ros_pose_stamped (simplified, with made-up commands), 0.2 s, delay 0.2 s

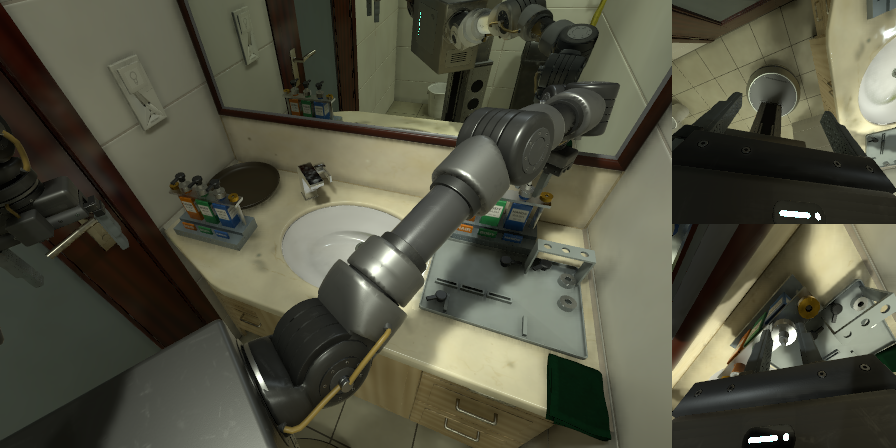R 175 -897 167, 0 0 -100, -100 -3 0, 33. L 387 -22 343, 0 0 -100, 0 -100 0, 110. Base. Camera -101 -212 690, 62 -33 -71, -54 -84 -9
right_pose: {position: {x: 0.1755, y: -0.8966, z: 0.1670}, orientation: {x: -0.717, y: 0.697, z: -0.001, w: 0.000}}
right_gripper: {position: 0.0334}
left_pose: {position: {x: 0.3866, y: -0.0222, z: 0.3427}, orientation: {x: -1.000, y: 0.000, z: 0.000, w: 0.000}}
left_gripper: {position: 0.1100}
base: {forward: 0.0000, left: 0.0000, turn_left: 0.000}

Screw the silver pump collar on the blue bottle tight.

right_pose: {position: {x: 0.1751, y: -0.8963, z: 0.1665}, orientation: {x: -0.305, y: 0.952, z: 0.000, w: 0.000}}
right_gripper: {position: 0.0272}
left_pose: {position: {x: 0.3865, y: -0.0226, z: 0.3428}, orientation: {x: -1.000, y: 0.000, z: 0.000, w: 0.000}}
